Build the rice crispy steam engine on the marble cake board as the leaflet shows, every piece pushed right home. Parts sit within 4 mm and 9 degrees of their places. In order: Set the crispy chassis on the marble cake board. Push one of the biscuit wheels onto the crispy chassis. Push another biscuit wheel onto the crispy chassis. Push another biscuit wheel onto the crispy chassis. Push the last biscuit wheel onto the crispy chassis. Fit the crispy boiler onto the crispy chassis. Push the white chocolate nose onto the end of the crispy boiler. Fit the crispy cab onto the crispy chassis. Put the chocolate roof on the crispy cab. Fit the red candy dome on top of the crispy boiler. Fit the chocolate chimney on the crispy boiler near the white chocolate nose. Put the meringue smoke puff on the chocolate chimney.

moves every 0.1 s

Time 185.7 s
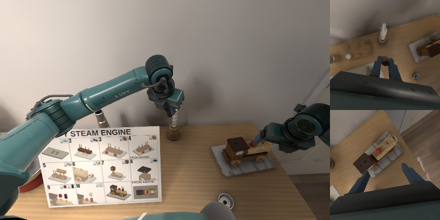C542 R596610333511594532595500468090e623568248 L506593360516594530589500454020e430565322 E517541

hold
hold
B500497495
B500490484
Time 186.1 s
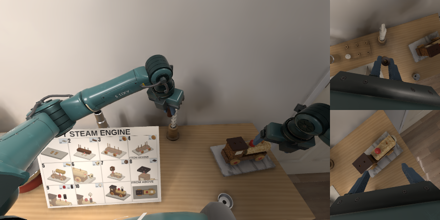C542 R597610333511594532595499468090e623568248 L507593360516594530589500454020e430565321 E517541

B500481471
B500474460
B499471456
B499473458
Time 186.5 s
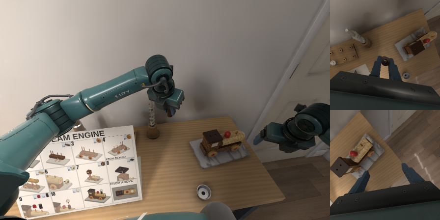C542 R596610333511594532595500468090e620568250 L506593360516594530589500454020e427565321 E517541

B499479466
B500487478
B501494490
B504493487
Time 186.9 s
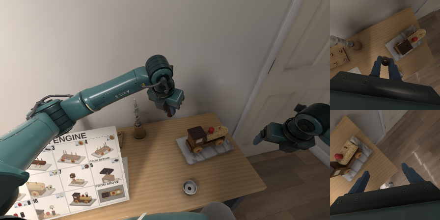C541 R596610333511594532595500468090e622568248 L506593360515594530589500454020e430565322 E517541

B508486472
B511477456
B513473450
B512475453
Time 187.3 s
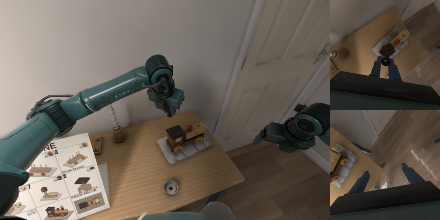C542 R596610333511594532595500468090e620568250 L506593360516594530589500454020e426565320 E517541

B510481464
B505491481
hold
hold
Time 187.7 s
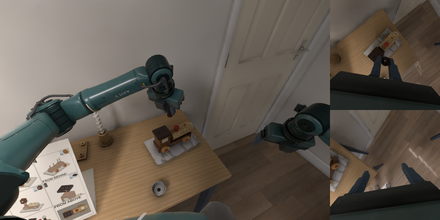C542 R596610333511594532595500468090e623568248 L506593360516594530589500454020e430565322 E517541

hold
hold
hold
hold
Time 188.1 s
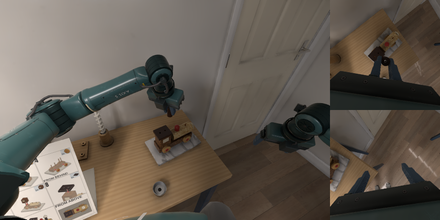C542 R596610333511594532595500468090e622568248 L506593360516594530589500454020e430565322 E517541

hold
L509508509500501500500
L520517518501503500500
L530525527501506499500
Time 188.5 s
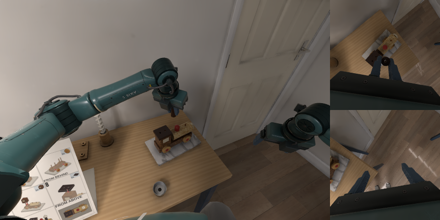C542 R596610333511594532595500468090e622568248 L512598365517594530587500451020e434565323 E517541

L534530532502507498500
L533534531502508498500
L529536527503508499500
L522535521503506499500
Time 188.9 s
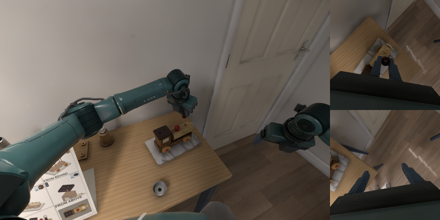C542 R596610333511594532595500468090e622568248 L525613378521593530581500442020e447568323 E517541

L514530513502503499500
L507521506
L503513502
L501506500
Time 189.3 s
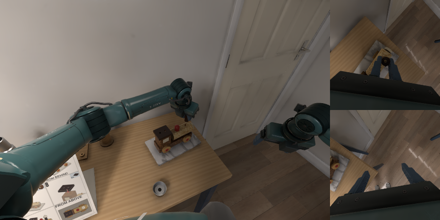C542 R596610333511594532595500468090e622568248 L527621380522593531580500441020e453570322 E517541

L500503500
hold
L500501500
hold
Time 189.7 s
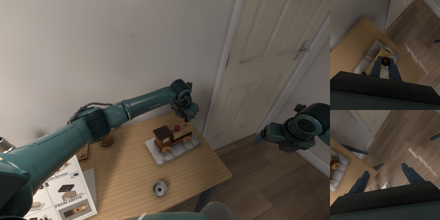C542 R596610333511594532595500468090e623568248 L527621380522593531580500441020e453570322 E517541

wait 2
L499501500
L499503500
L499505500
L499506500
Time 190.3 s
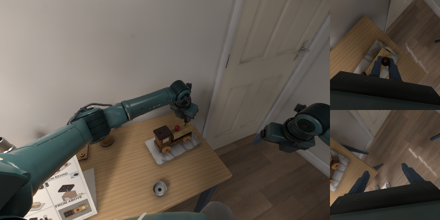C542 R597610333511594532595500468090e623568248 L527623380522593531581500441020e452571322 E517541

L499506500
L499506500501501500500
L499506499
L499506499500500500500
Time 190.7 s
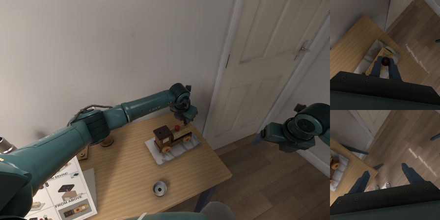C542 R597610333511594532595500468090e623568248 L526625380523592531580501440020e452572321 E517541

L500505500
L500505500
L500506500
L500507500
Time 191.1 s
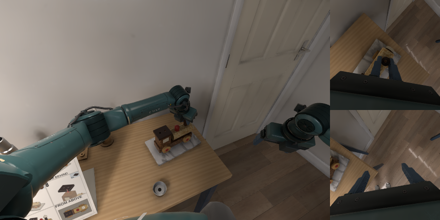C542 R597610333511594532595500468090e622568248 L526627380523592531580500440020e452573321 E517541

L500507500
L500506500
L500505500
L499506500
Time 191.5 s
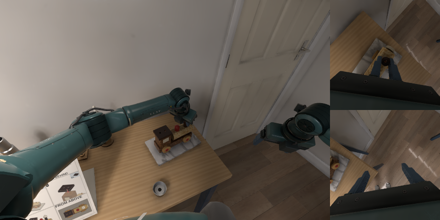C542 R597610333511594532595500468090e623568248 L527630380523592531580500440020e453573320 E517541

L499507500
L500500500
L499499500
hold
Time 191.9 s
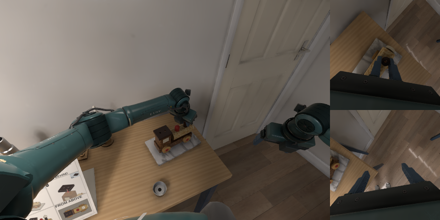C542 R596610333511594532595500468090e622568248 L527630380523592531580500440020e453573320 E517541

hold
hold
hold
L500501500500500500514
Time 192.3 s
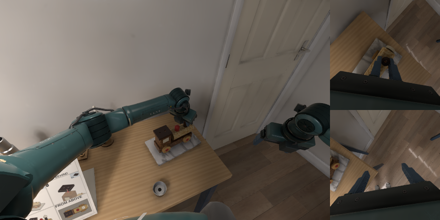C542 R596610333511594532595500468090e622568248 L527630380523592531580500440020e453573320 E517541

L499501500
hold
hold
L500499499
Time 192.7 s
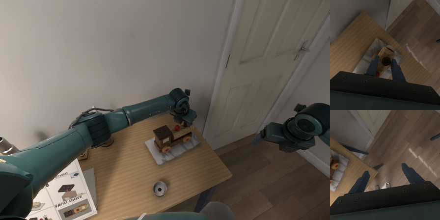C542 R597610333511594532595500468090e623568248 L526630380523592531580500440034e453574320 E517541

L498492497
L496482495
L493469493499501501500
L489458492499502503500
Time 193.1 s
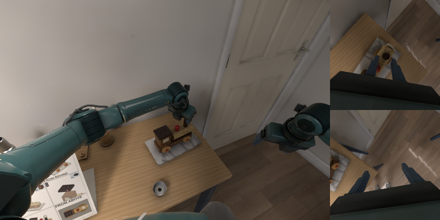C542 R597610333511594532595500468090e623568248 L524621378522593530580501440034e449572321 E517541

L483452492498503504500
L477449491498504506500
L470450491497504507500
L464452490497505507500
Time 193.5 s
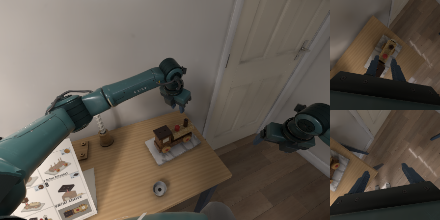C542 R596610333511594532595500468090e622568248 L513600374516595527576506435034e441563325 E517541

L458458491498506505500
L453461492499507504513
L451466494500507502500
L448468496501508501500
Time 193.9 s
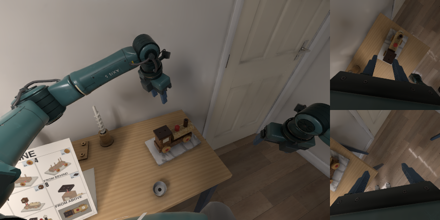C542 R596610333511594532595500468090e622568248 L494584371514596525569509428047e426555324 E517541

L446475497503508500500
L444482499504507500500
L441489499503507502500
L439495499503507504500
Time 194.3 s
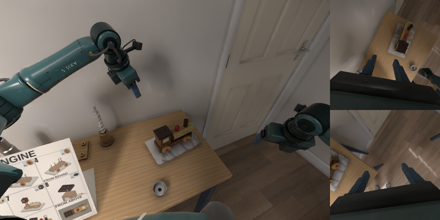C542 R597610333511594532595500468090e623568248 L470577370516594529561514422047e406551315 E517541

L439502499503506506500
L438506499503505507500
L439510498502505508500
L440514497501505509500
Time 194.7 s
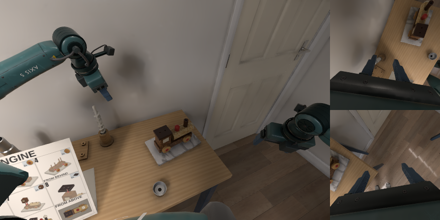C542 R597610333511594532595500468090e623568248 L444580369509595531552523418047e390547302 E517541

L441518496499504510500
L440521494498503511500
L443524492497503511500
L444527490496504512500
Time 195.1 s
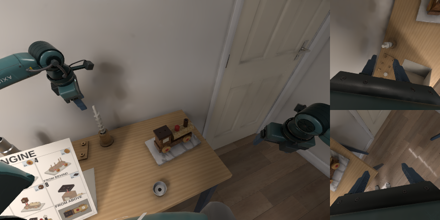C542 R597610333511594532595500468090e623568248 L419589366495596528543528414047e381542290 E517541

L447530487494504512500
L449533484493503511500
L452536480490502511500
L456538477488501511500
